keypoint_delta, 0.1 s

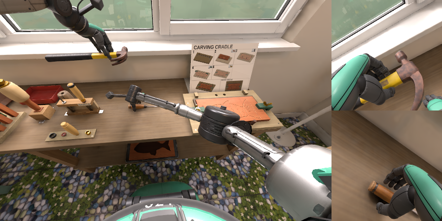R -177 511 433, -12 99 -1, -10 -1 99, 46, tips 15 17 124, 21 77 125, 4 78 125, -12 78 122, -28 80 110. L -251 244 513, 20 98 1, 10 -1 -99, 21, tips 16 -28 124, 20 -65 125, 4 -65 125, -13 -64 122, -28 -63 110. Base. Head -6 44. Camera 511, 1 79 62, 100 -2 0

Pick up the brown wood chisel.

R500499499499501518502501484t500510500i500490500m500489500r500489500l500492500 L500498499499499516502499486t499476491i500514495m501506497r501503499l501501500 B500500500
